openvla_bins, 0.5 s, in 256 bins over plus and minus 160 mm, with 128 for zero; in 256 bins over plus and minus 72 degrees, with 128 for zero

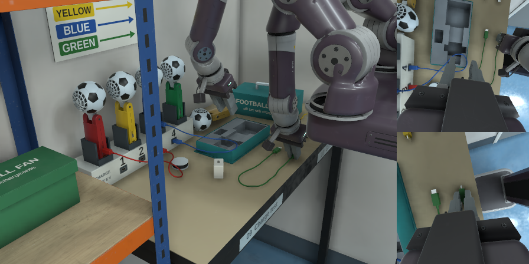R 292 64 1155, 32 65 70, 77 25 -58, 11. L 83 -71 1096, 35 62 70, 76 24 -60, 32. Base. Camera 553, -2 -91 -41

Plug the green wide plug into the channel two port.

133 109 126 128 128 128 0 132 128 128 128 128 128 86 128 128 128
